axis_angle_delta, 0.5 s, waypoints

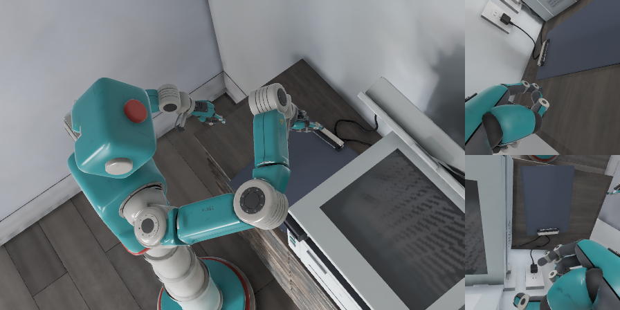R 409 -164 440, 68 -57 -47, -15 52 -84, 22, tips 10 9 82, 10 53 83, 4 29 49, -7 27 44, -14 26 39. L 311 168 125, 6 -3 -100, -86 50 -6, 0, tips 22 -51 62, 19 -72 80, 3 -26 42, -7 -25 39, -14 -25 36. Camera 20 -609 1523, 18 42 -89, 80 -59 -11

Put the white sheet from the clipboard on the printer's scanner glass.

done
